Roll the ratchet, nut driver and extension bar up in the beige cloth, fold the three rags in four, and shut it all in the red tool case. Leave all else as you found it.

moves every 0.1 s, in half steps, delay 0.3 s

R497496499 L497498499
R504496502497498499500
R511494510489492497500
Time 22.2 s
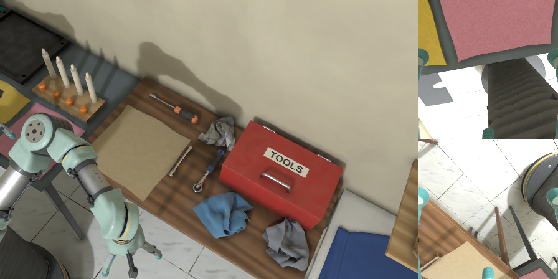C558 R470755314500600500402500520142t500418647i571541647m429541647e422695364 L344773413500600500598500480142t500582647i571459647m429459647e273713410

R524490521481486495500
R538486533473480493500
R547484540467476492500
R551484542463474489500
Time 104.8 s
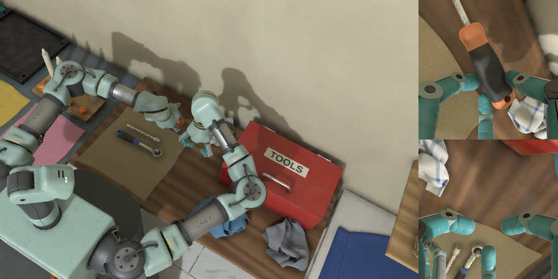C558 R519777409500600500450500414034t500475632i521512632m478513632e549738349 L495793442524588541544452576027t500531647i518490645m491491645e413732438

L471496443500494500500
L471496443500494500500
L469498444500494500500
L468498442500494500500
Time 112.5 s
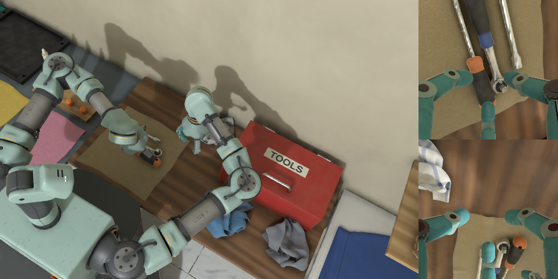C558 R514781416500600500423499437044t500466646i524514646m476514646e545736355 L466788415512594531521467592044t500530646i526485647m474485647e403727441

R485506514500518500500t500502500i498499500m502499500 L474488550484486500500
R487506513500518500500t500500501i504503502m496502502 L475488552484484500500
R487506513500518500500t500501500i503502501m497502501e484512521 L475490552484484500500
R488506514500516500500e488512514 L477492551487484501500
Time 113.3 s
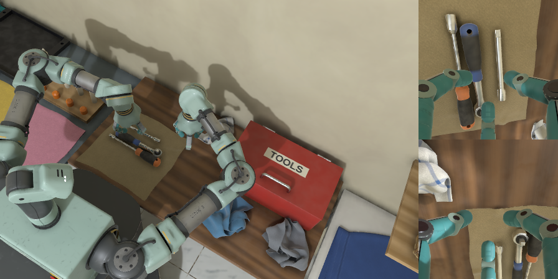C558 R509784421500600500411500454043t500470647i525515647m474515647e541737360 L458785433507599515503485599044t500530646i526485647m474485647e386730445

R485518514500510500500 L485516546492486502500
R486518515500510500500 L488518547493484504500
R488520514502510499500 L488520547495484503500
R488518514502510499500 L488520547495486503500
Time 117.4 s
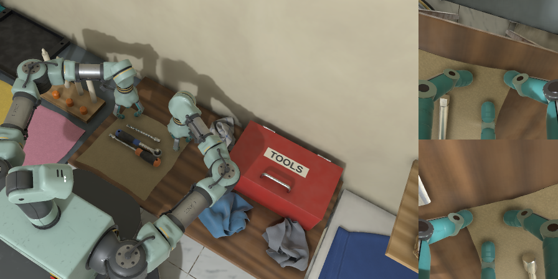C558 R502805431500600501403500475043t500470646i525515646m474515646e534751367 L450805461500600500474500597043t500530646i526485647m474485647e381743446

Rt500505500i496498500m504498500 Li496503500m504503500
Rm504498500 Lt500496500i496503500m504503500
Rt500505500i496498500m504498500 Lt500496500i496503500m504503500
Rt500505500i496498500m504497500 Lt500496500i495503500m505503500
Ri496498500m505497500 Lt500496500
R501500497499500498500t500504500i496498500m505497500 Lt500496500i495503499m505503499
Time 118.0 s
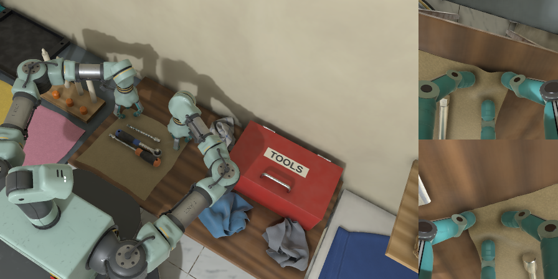C558 R502805431500600501403500475036t500475646i522513646m477513647e534751367 L450805461500600500474500597036t500525646i522487647m477487647e382743446

Rt500504500i496497500m505497499 Lt500496500i495503500m506504499
Rt500505500i496497500m502499499 Lt500496500
Rt500505500i496497500 Lt500496500i496502500m501501499
Rt500505500i496497500 Lt500496500i495503499
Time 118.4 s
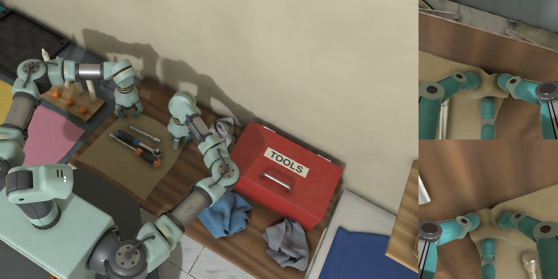C558 R502805431500600501403500475027t500480646i518511646m479512647e534751368 L450805461500600500474500597027t500520646i517490647m480488647e382743446

Rt500505500i496497500 Lt500496500i495503500
Rt500505500i496497500 Lt500496500
Rt500505500i496497500 Lt500496500i496503500
Rt500505500i495497500 L501500497t500496500i496503500
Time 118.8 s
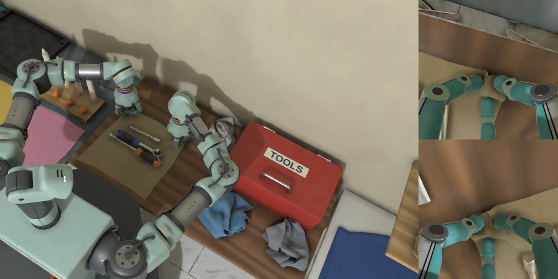C558 R502805431500600500403500475019t500487646i514508647m480512647e534751368 L450805461500600500474500597018t500515646i513493646m482489646e381743446

Rt500505500i495497500 Lt500496500i496503500
Rt500505500i495497500 Lt500496500i495503500
Rt500506499i499499499 Lt500495500i499500500
Rt500507499 Lt500494499
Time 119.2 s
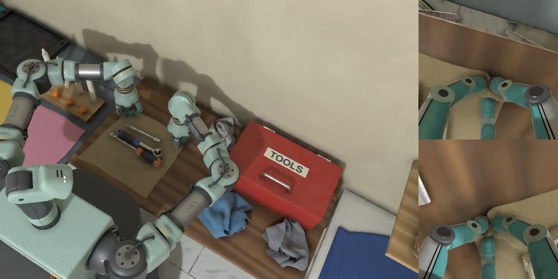C558 R502805430500600500403500475012t500492647i510506647m480511647e534751368 L450805461500600500474500597012t500511646i508495647m481489646e382743446

Rt500510494i486491492m511494495 Lt500497499i497502499
Rt500517488i475483483m522487488 Lt500490494i486510492m511507495
Rt500524482i468478473m528484481 Lt500482488i475516482m522513487
Rm522487484 Lt500475483i469520473m528516481
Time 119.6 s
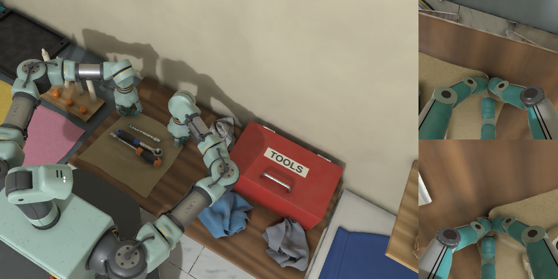C558 R502805431500600500403500475010t500496648i510508648m481511646e534751368 L450805461500600500474500597011t500508648i508494648m481489646e382743446

Rt500522485i475481477 Li470520473m521512485
Lm517511487
Li471520474
hold
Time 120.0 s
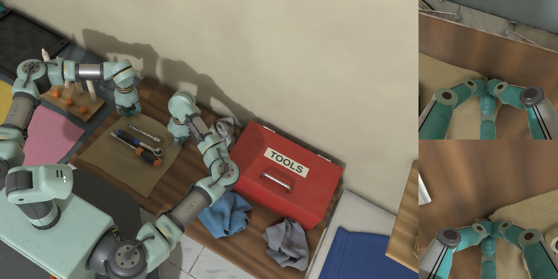C558 R502805431500600500403500475000t500498645i502507645m489507643e534751368 L450805461500600500474500597000t500507646i505494647m493495641e382743446

hold
hold
R501500497 L499498498
R500496496 L498494497
R499490494 L497488495
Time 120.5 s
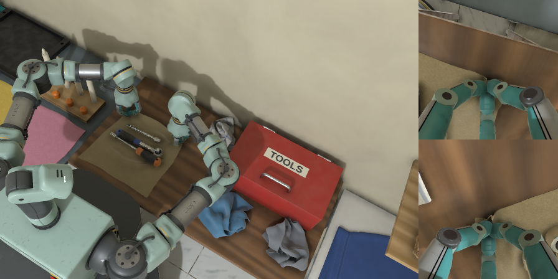C558 R502805431500600500403500475000t500498646i501508645m489507643e534751368 L450805461500600500474500597000t500507646i505493647m493495641e382743446

R498484492 L498482492
R497478490 L498474492
R496472489 L497472490
R496470489m521487485 L495470491
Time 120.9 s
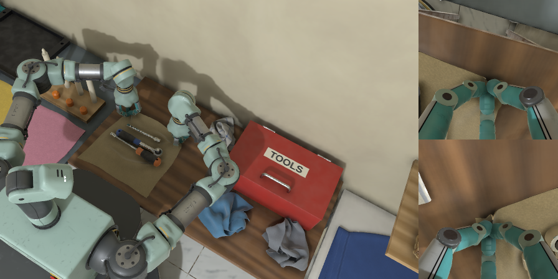C558 R502805430500600500403500475000t500498646i501508645m489507643e534750368 L450805461500600500474500597000t500506646i503493646m493495641e381742446

R497470490 L494470490
R497472490 L495472491
R496476493t500522484 L496474493
R496480493 L497480495
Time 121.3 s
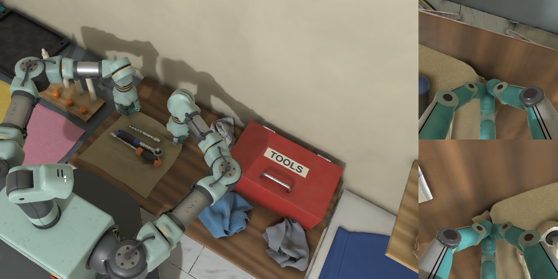C558 R501800429500600500403500475000t500497646i501508645m489507643e535746367 L450800460500600500474500597000t500506646i502492646m493495641e380739446

R499486494 L497486495
R500492496
hold
hold
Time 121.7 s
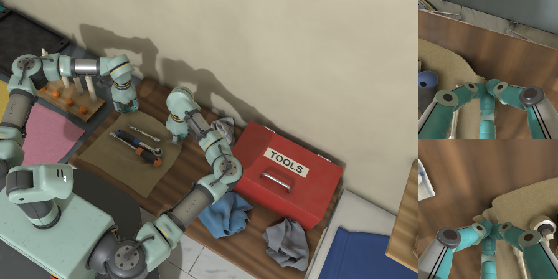C558 R501797428500600500403500475000t500497646i500508645m489507643e535744367 L449797459500600500474500597000t500506646i502492646m493495641e379737446

L499496498
hold
hold
L499496498
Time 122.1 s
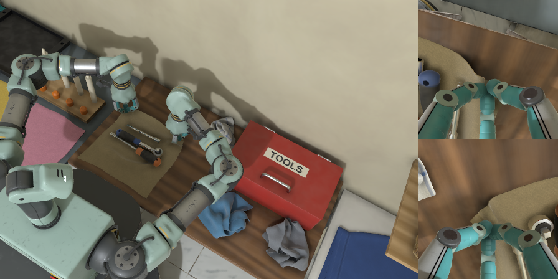C558 R501796428500600500403500475000t500498646i499508644m488507643e535744367 L449796459500600500474500597000t500506646i502492646m493495641e379737446

hold
hold
hold
hold
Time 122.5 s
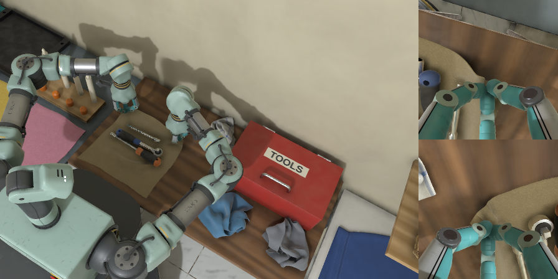C558 R501796428500600500403500475000t500498645i499508644m488506643e535744367 L449796459500600500474500597000t500506646i502492646m493495641e379737446

hold
hold
hold
hold
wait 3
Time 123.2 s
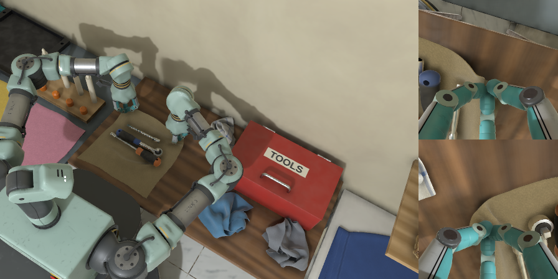C558 R501796428500600500403500475000t500498645i499508644m488506643e535744367 L449796459500600500474500597000t500506646i502492646m493495641e379737446

hold
hold
hold
hold
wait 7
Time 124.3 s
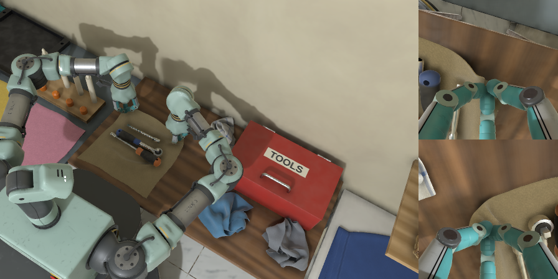C558 R501796428500600500403500475000t500498645i499508644m488506643e535744367 L449796459500600500474500597000t500506646i502492646m493495641e379737446

hold
hold
hold
hold
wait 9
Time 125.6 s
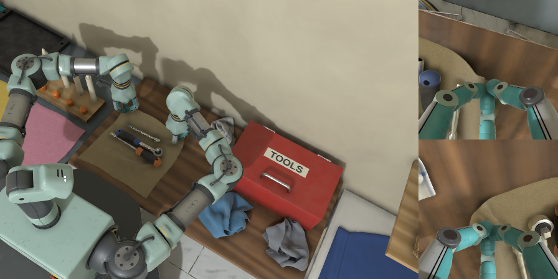C558 R501796428500600500403500475000t500498645i499508644m488506643e535744367 L449796459500600500474500597000t500506646i502492646m493495641e379737446

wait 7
R500496496
R499496494 L497496495
R497494490 L495494491
R494490485 L491490485
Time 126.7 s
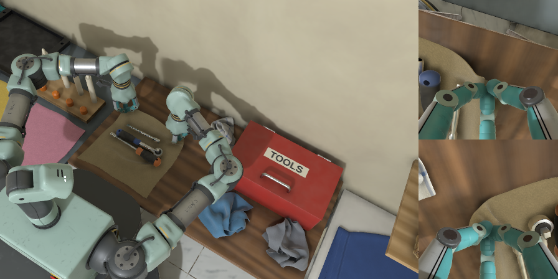C558 R501796428500600500403500475000t500498645i498508644m488506643e535744367 L449796459500600500474500597000t500506646i502492646m493495641e379737446

R491486480 L488486479
R487482475 L485482474
R485480471 L484480470
R483482468 L482482466
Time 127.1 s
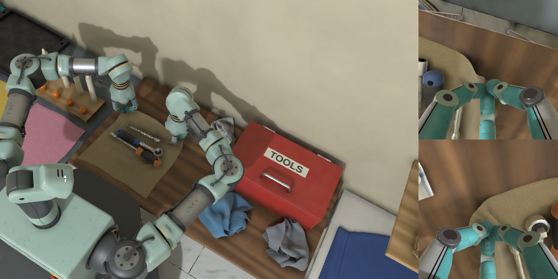C558 R500795426500600500403500475000t500498645i498508644m488506643e536743366 L448795457500600500474500597000t500506646i502492646m493495641e378736446

R481486465 L480484466
R481490465 L480488466498500501500
R479492464e506504494 L480492466
R479494464e506506494 L479494464
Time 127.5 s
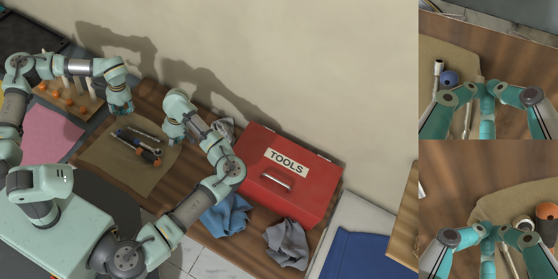C558 R497793421500600500403501475000t500498645i498508644m488506643e538740364 L445793452500600500474500597000t500506646i502492646m493495641e374735446

R479496464e506504494 L479496464
R480498463e508494490 L480498463
R480500463e508494490 L480500463
R480502463e508500490 L479502464
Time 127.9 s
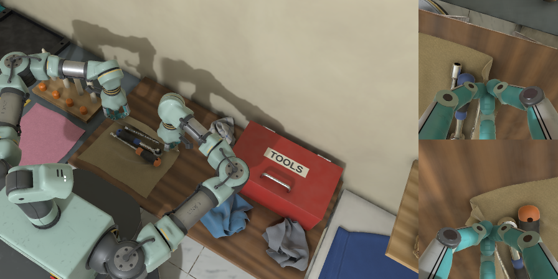C558 R493792415500600500403501475000t500498645i498508644m488506643e539740363 L441792446500600500474500597000t500506646i502492646m493495641e371735445

R480502463 L479502464
R479504464 L479504464
R480504466 L480504463
R482506466 L481504467
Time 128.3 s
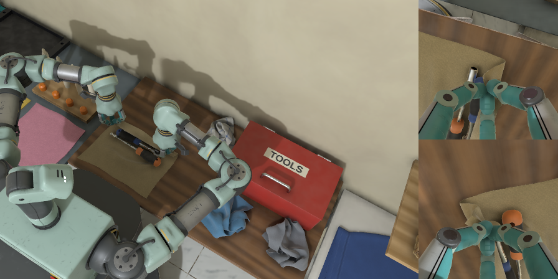C558 R490793409500600500403501475000t500498645i498508644m488506643e541739361 L438792440500600500474500597000t500506646i502492646m493495641e368736445

R485506471 L483504471
R488504477 L487502478
R493502483 L493502483
L495500491
